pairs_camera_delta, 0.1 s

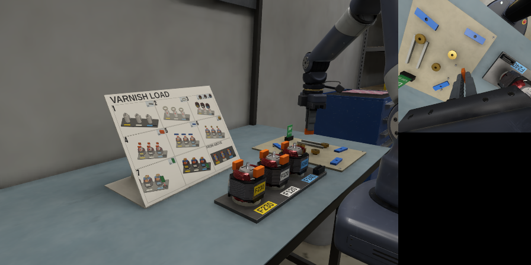R 397 -20 959, 1 97 25, 4 25 -97, 7. Base. Camera 331, 0 -97 -25

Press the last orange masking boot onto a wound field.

position x=-21 y=+1 z=-44 rotation rx=+0.0 ry=-9.2 rz=-2.3 grip=-7 | base forward=+0 left=+0 turn_left=+0.0
